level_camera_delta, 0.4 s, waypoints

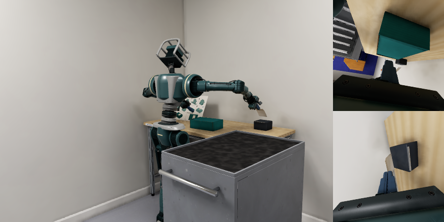R 781 335 2285, 60 58 55, -43 82 -39, 0. L 237 375 2516, 66 56 -50, 60 0 80, 0. Base. Camera 533, 0 14 99, 100 3 0

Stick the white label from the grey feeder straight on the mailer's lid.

R350494549498498502499 L551502511505496506500 B500500500
